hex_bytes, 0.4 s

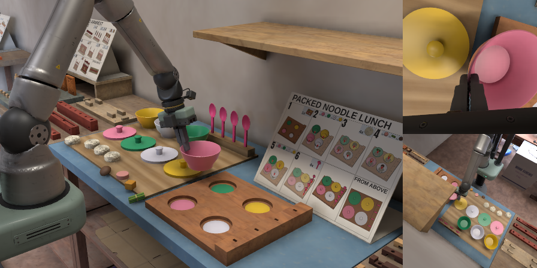R -60 539 1291, 23 96 -14, 80 -27 -53, 2. Base. Camera 650, -1 36 93, 100 2 0

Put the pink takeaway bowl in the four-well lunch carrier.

3589768B47F5732AFDFF8800800800
